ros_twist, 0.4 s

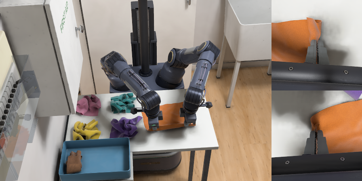R 566 15 911, -18 7 -98, -98 0 18, 3. L 553 175 910, -18 -8 -98, 98 -1 -18, 2. Base. Camera 1709 -53 2169, -75 -1 -66, 3 100 -5

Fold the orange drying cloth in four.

right_twist: {linear: {x: 0.022, y: 0.000, z: -0.027}, angular: {x: 0.00, y: 0.05, z: 0.00}}
right_gripper: {position: 0.000}
left_twist: {linear: {x: 0.020, y: 0.002, z: -0.024}, angular: {x: 0.01, y: 0.04, z: -0.01}}
left_gripper: {position: 0.000}
cmd_vel: {linear: {x: 0.000, y: 0.000}, angular: {z: 0.000}}
